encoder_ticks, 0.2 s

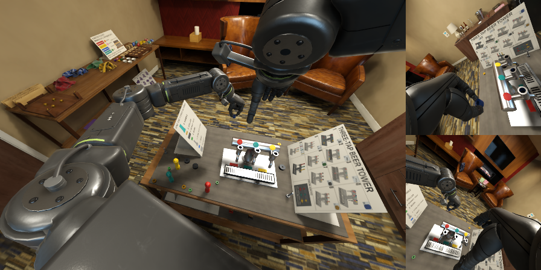R joints 149 9 -111 110 106 -67 94, 408 57 569, 0 0 -100, 100 0 0, 81, tips 13 -10 103, 18 89 104, 3 90 105, -11 90 102, -24 88 86. L joints 76 41 -76 83 83 -56 -7, 613 148 344, -1 0 -100, -69 72 1, 5, tips 14 -27 105, 14 -50 105, 6 -38 53, -8 -36 47, -18 -35 43. Torso joints 927. Base. Camera 121 40 773, 56 32 -77, 49 -87 0
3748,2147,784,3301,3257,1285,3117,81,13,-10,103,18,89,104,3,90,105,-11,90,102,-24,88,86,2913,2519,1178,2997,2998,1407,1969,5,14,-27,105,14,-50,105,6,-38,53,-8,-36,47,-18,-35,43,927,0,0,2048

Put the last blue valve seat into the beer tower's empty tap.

3749,2147,784,3301,3258,1286,3117,81,13,-10,103,18,89,104,3,90,105,-11,90,102,-24,88,86,2920,2406,1136,2952,2905,1436,2100,0,15,-40,100,16,-37,101,6,-38,53,-8,-36,47,-18,-34,43,927,0,0,2048
